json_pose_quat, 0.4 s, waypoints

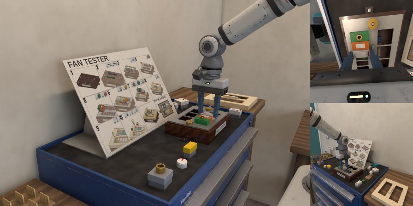R 455 16 73, 0 0 -100, 100 9 0, 44. Camera 48 828 389, 59 -75 -30, -78 -62 1
{"arm": {"position": [0.455, 0.016, 0.073], "rotation": [0.001, -0.676, -0.737, -0.001], "gripper": 0.044}}

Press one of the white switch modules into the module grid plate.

{"arm": {"position": [0.455, 0.016, 0.059], "rotation": [-0.001, -0.676, -0.737, -0.001], "gripper": 0.035}}
